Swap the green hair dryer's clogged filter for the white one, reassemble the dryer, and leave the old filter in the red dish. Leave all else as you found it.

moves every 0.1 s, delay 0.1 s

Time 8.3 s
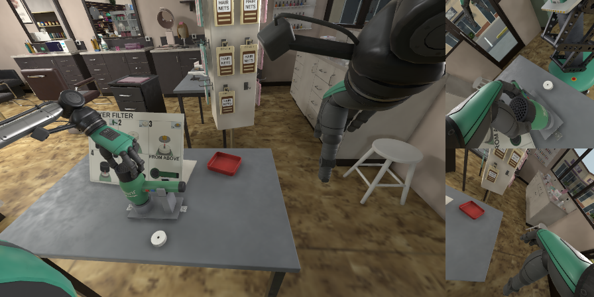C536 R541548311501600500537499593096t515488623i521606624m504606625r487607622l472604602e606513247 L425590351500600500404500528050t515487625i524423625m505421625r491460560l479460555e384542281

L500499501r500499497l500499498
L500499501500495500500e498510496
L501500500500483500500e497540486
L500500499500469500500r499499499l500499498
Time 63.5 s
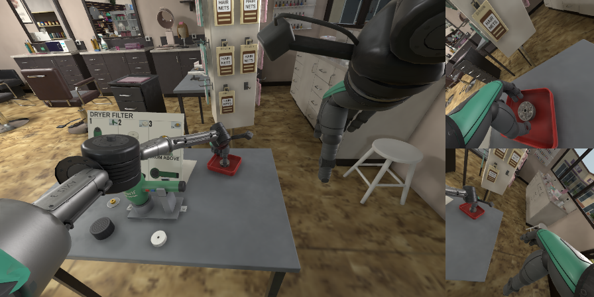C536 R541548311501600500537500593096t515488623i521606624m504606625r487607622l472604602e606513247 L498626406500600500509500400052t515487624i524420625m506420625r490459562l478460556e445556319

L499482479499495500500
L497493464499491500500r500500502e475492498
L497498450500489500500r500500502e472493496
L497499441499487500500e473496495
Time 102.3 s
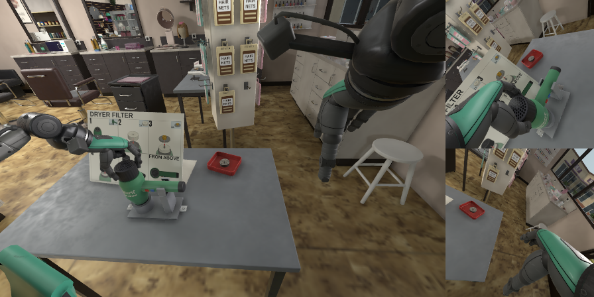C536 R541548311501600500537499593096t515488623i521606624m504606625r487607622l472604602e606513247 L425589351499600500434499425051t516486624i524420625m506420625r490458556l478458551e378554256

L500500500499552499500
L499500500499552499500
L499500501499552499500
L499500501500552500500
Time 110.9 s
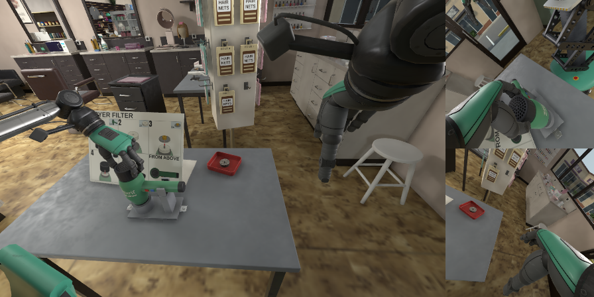C536 R541548311501600500538499593096t515488623i521606624m504606625r487607622l472604602e606513247 L425589351500600501406499535050t514486624i524421625m506420625r490458556l478458551e384539282

L500500500499553500500
L501500500499552500500
L501500500499547500500
L500499500500540500500
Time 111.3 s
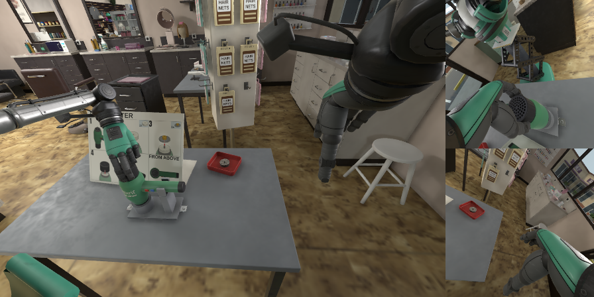C536 R541548311501600500538499593096t515488623i521606624m504606625r487607622l472604602e606513247 L425590351500600500458500591050t514486624i524421625m506420625r490458556l478458551e395532297

L500499500500527500500
L501499500500512500500
hold
hold
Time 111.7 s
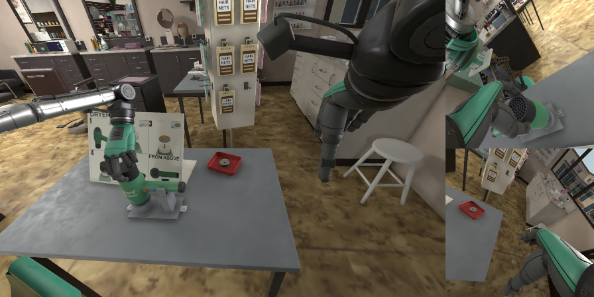C536 R541548311501600500537500593096t515488623i521606624m504606625r487607622l472604602e606513247 L425590351500600500498500600050t514486624i524421625m506421625r490458556l478458551e399531301

L500500499499499500500t501479497i499511499m500511498r500499500
L500500499500498500500t500494500i500503500m500503500r500499500
L500499500500497500500t500501500i500499500m500499500r500501500
L500499500500497500500t500501500i500498500m500499500r500501500
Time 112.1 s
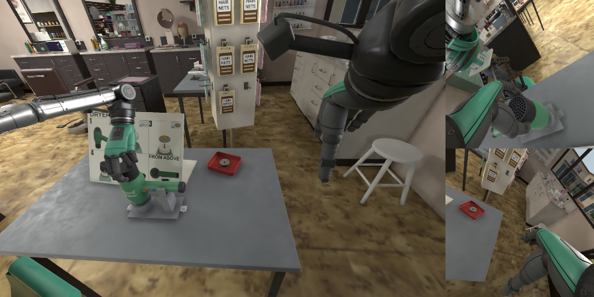C536 R541548311501600500537500593096t515488623i521606624m504606625r487607622l472604602e606513247 L425590351500600500497500600052t514487624i524420625m506420626r490457556l478458551e399531301

L500500500500497501500t500501500i500498500m500498500
L500500500500494500500t501502500i500498500m500498500
L500500500500483500500t501506500i499494500m500494500r500500502l500501501
L500500500500470500500i499494500m500494500r500500504l500502504
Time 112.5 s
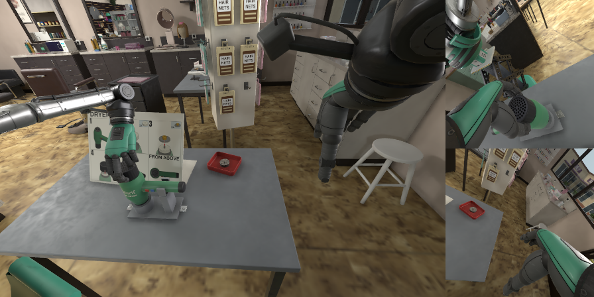C536 R541548311501600500537500593096t515488623i521606624m504606625r487607622l472604602e606513247 L425589351500600500491500600056t513489624i524418625m506418626r490458556l478458551e399531300

L499500499500459500500t501503500i500496500m500496500r500501503l501503504
L499499500500452500500i500499500m500499500r500501506l501501505
L499499500500448500500i500501500m500501500
L500499499500447500500r500501504l500500503
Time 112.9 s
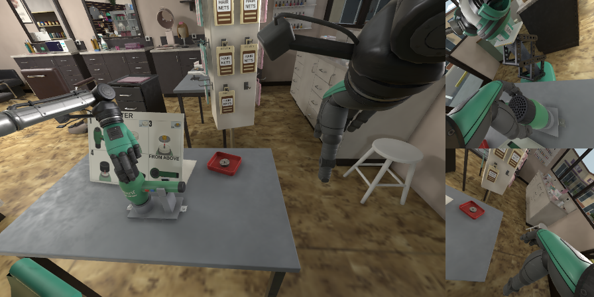C536 R541548311501600500537500593096t515488623i521606624m504606625r487607622l472604602e606513247 L425590351500600500439500579066t514494624i524413625m506412626r491459561l478461555e393534294

L500499499501447500500t500499500
L500499500501448500500r499500502l500500502
L500499500501448500500e482523454
L500500499501448500500r500500501
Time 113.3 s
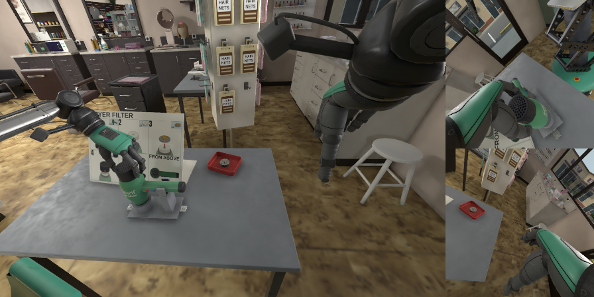C536 R541548311501600500537500593096t515488623i521606624m504606625r487607622l472604602e606513247 L425590351499600499401499513065t515493624i524413625m506413626r490460565l478461558e382541278

L501500499501447500500e490523457
L500499499500447500500
L501498500501449500500e496509470
L501500499500450500500
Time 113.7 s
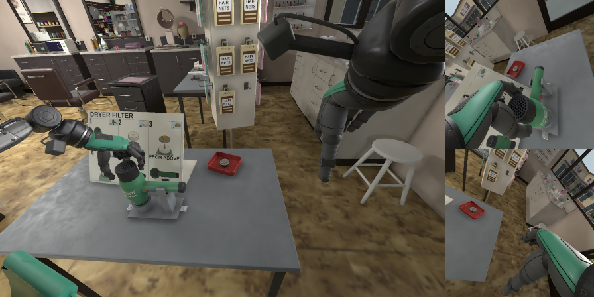C536 R541548311501600500537500593096t515488623i521606624m504606625r487607622l472604602e606513247 L425590351499600499421499439065t515493624i524413625m506413626r490460566l478460559e377550260

L501500500500450500500e499501489
L501500500500450501500
L501499500500449501500
L501500500500448501500e503492526
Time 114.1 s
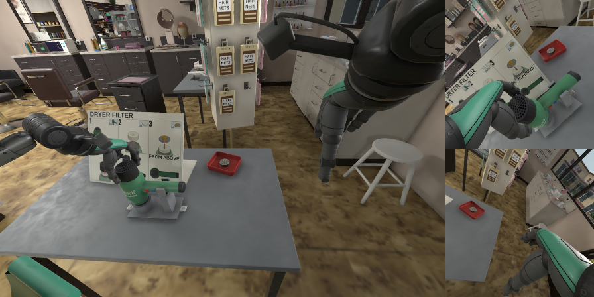C536 R541548311501600500537500593096t515488623i521606624m504606625r487607622l472604602e606513247 L425590351500600499484499401065t515493624i524413625m506413626r490460566l478460559e377550255

L500500501500448501500
L500499501500447501500
L500500500499446501500
L500501500499447502500
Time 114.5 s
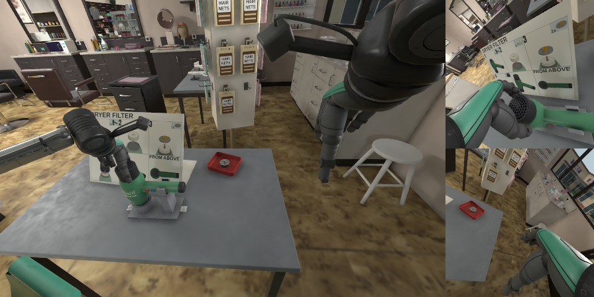C536 R541548311501600500538499593096t515488623i521606624m504606625r487607622l472604602e606513247 L425589351501600501565500424065t515493624i524413625m506413626r490460566l478460559e381542274

L500500500499447502500
L500499500499447501500
L500499499498453501500e523484535
Re500499499 L500500499498461501500e520480525
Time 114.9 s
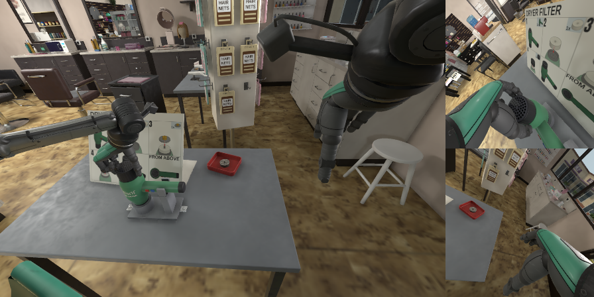C536 R541548311501600500538499593096t515488623i521606624m504606625r487607622l472604602e606513247 L425589351501600502598500482065t515493624i524413625m506413626r490460566l478460559e388537288

L500499500499476501500
L499498500500490500500
hold
hold
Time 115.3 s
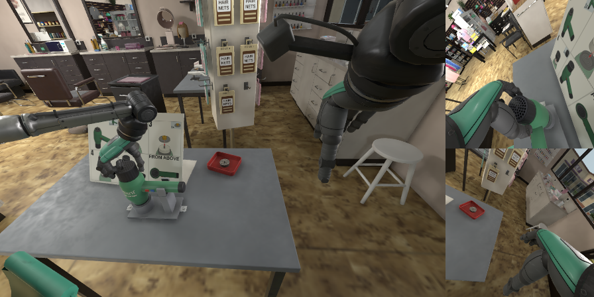C536 R541548311501600500537500593096t515488623i521606624m504606625r487607622l472604602e606512247 L425589351500600500598500520065t515493624i524413625m506413626r490460566l478460559e393532295

L500500499499501500500t500499500i500501500m500502500
L500500500499502500500t500495500i500505500m500505500
L500500500500503500500m500505500
L500500500500503500500t500496500i500505500m500505500
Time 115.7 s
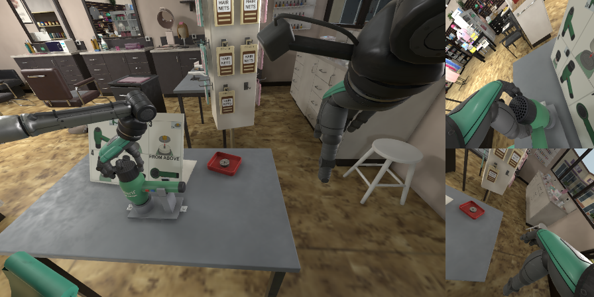C536 R541548311501600500537500593096t515488623i521606624m504606625r487607622l472604602e606512247 L425589351500600500598500520062t515492624i524415625m506415626r490460566l478460559e393532295

L500500500500502500500t500496500i500505500m500506500
L500500500500502500500t500501500i500505500
L500500499500504500500i501500500m500501500
L500500499500507500500t501485498i500505499m500506498r500500499l501500499
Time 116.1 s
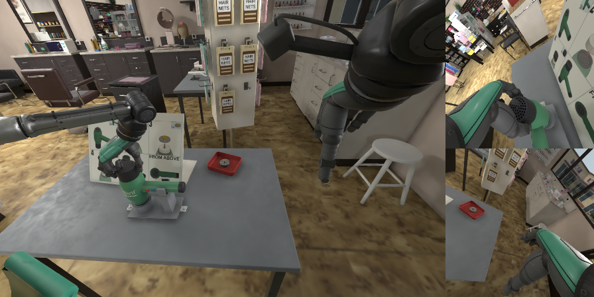C536 R541548311501600500537500593096t515488623i521606624m504606625r487607622l472604602e606512247 L425590351500600500599500516054t515490625i524420626m506420626r490460566l478460559e393532294

L500500500500516500500t501470495i499512498m500512496r500500497l501500498
L500500500500528500500t502461490i498518497m500517494l501500497
L501500500500540499500t502463491m500518495r500500497
L500500499500547499500t503462490i498520497m500520495r500500497l500500498
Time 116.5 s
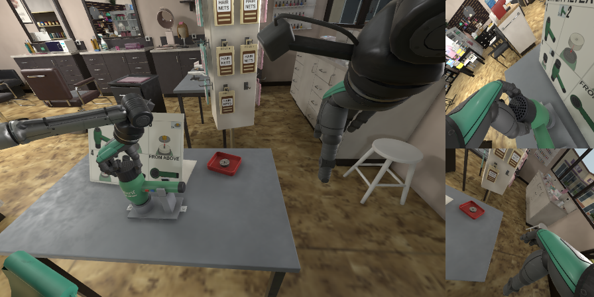C536 R541548311501600500537500593096t515488623i521606624m504606625r487607622l472604602e606512247 L425590351500600499600500491051t515487624i524421625m506421625r490460563l479460557e390534290

L500500499501550499500r500500497l500500498
L500500499501551499500i498520496r500500497l500500498
L500500499500552499500e485529451
L500500499500552499500r500499497l500499498
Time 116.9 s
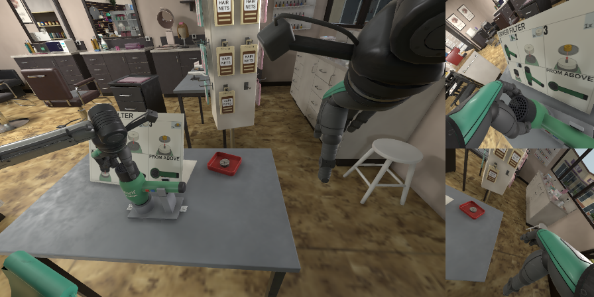C536 R541548311501600500537500593096t515488623i521606624m504606625r487607622l472604602e606512247 L425590351500600500562500421050t515487624i524422625m506422625r491460560l479460554e379547268

L500500499500551499500e494522459
L500500499500551499500
L500500500500551499500t502461489r499499499l500499498e499511480
L499500500500551498500
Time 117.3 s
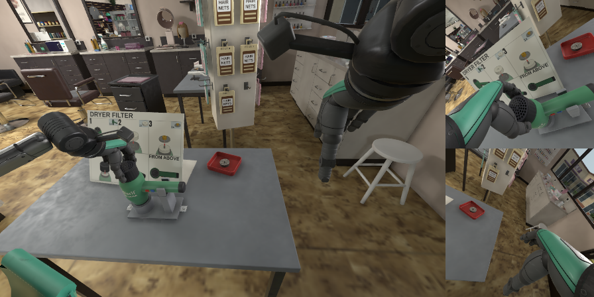C536 R541548311501600500537500593096t515488623i521606624m504606625r487607622l472604602e606512247 L425590351499600500499500400050t515487624i524422625m506422625r491459558l479459553e377552257

L499500500500551498500e501502505
L499500500499550499500r500499499
L500499500499551499500
L500499500499551499500e505487534
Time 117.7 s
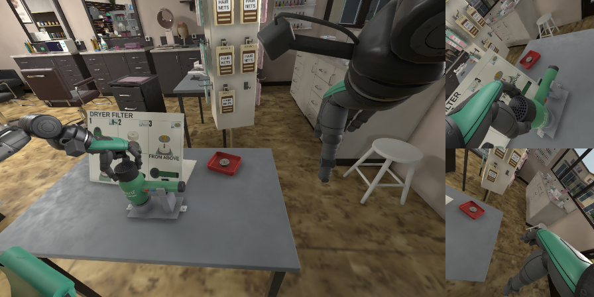C536 R541548311501600500537500593096t515488623i521606624m504606625r487607622l472604602e606512247 L425590351499600500431499428050t515487624i525421625m506421625r490458557l478458551e377553258

L499500500499551499500
L499499500499551499500
L499499500499551499500
L499499500499551500500
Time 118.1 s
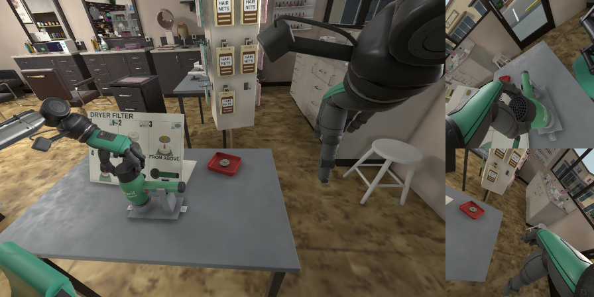C536 R541548311501600500537499593096t515488623i521606624m504606625r487607622l472604602e606512247 L425590351500600501400500496050t515487624i525421625m506421626r490458556l478458551e380545273

L500499500499551500500
L500499500499550500500
L500499500499544500500
L500499500500537501500
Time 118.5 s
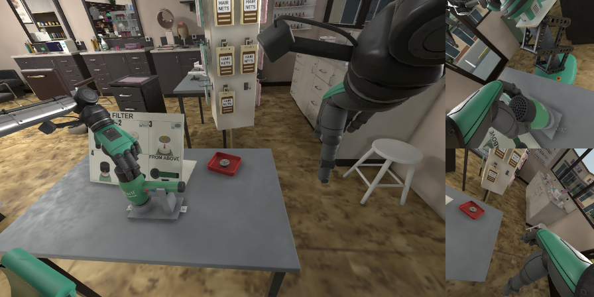C536 R541548311501600500538500593096t515488623i521606624m504606625r487607622l472604602e606512247 L425590351501600500424500565050t515487624i525421625m506421626r490458556l478458551e390534290

L500499499500529501500
L500499499500523500500
L500499500500518500500
L500499500500514500500
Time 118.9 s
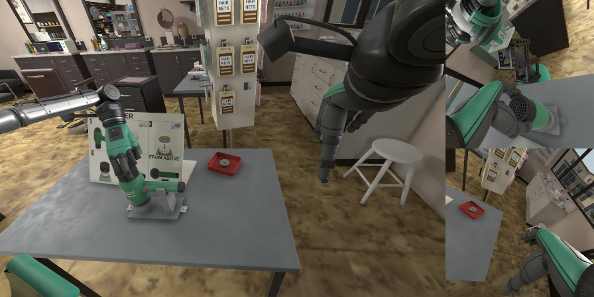C536 R541548311501600500537500593096t515488623i521606624m504606625r487607622l472604602e606512247 L425590351500600500460500592050t517487624i524421625m505422626r490458556l478458551e396532297

L499499499500511501500
L499499499500508501500
L499500499500505500500t496461489m501517494r500499499
hold
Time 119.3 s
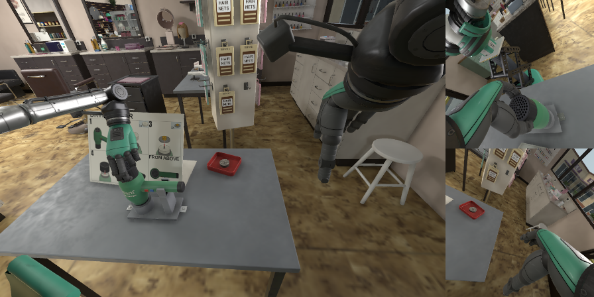C536 R541548311501600500537500593096t515488623i521606624m504606625r487607622l472604602e606512247 L425590351500600500476500597050t521487625i523421625m505423625r490458556l478458551e398531299

Lt493461489m501516495
hold
Lt494470494i499515498m501512497
L498499499t497490499i500505499m501504499
Lt500501500i500499500m500499500
Lt500501500m500499500
Lt500501500i500498500m500499500
